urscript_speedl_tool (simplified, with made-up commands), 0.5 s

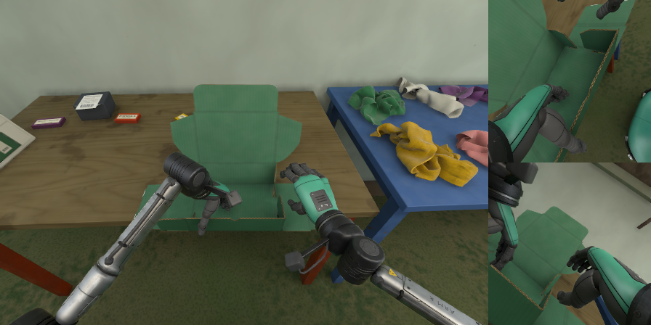R 111 432 342, -22 70 68, -21 -71 67, 54, tips 15 12 124, 21 82 125, 4 82 125, -12 83 122, -27 84 109. L -76 522 314, -15 96 -25, -48 -29 -83, 96, tips 15 9 123, 21 -105 124, 4 -107 125, -13 -107 122, -28 -104 102. Base. Head -2 40. Camera 1336, 0 71 71, 100 0 0

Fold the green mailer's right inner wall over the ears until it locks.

right: speedl(in_tool([-0.091, -0.183, -0.060, -0.26, -0.02, 0.01]), a=5)
right: rq_move(109)
right: set_thumb([0.000, 0.000, 0.000])
right: set_index([0.000, 0.000, 0.000])
right: set_middle([0.000, 0.000, 0.000])
right: set_ring([0.000, 0.000, 0.000])
right: set_little([0.000, 0.000, 0.000])
left: speedl(in_tool([0.001, 0.000, -0.002, -0.02, 0.02, 0.00]), a=5)
left: rq_move(0)
left: set_thumb([0.000, 0.000, 0.000])
left: set_index([0.000, 0.000, 0.000])
left: set_middle([0.000, 0.000, 0.000])
left: set_ring([0.000, 0.000, 0.000])
left: set_little([0.000, 0.000, 0.000])
set_base([0.000, 0.000, 0.000])
set_head([0.00, 0.00])
